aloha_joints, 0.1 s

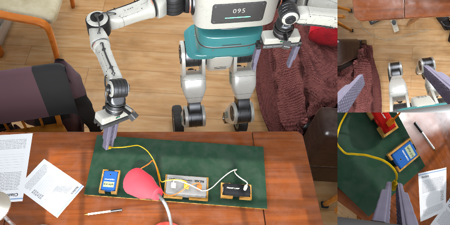R joints 92 72 -95 89 71 -76 -17, 529 -531 870, 29 -26 -92, 54 -75 38, 11. L joints 105 38 -78 128 -67 99 -87, 300 120 986, 0 0 -100, 0 -100 0, 128. Torso joints 295. Base. Camera 1251 -366 2113, -56 5 -83, 9 100 0
[1.826, 0.658, -1.353, 2.228, -1.177, 1.734, -1.516, 1.00, 1.613, 1.263, -1.656, 1.553, 1.241, -1.327, -0.300, 0.08, 0.295, 0.000, 0.000, 0.000]

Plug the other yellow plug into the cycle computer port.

[1.827, 0.658, -1.353, 2.228, -1.177, 1.734, -1.515, 1.00, 1.571, 1.313, -1.616, 1.555, 1.272, -1.172, -0.119, 0.00, 0.295, 0.000, 0.000, 0.000]
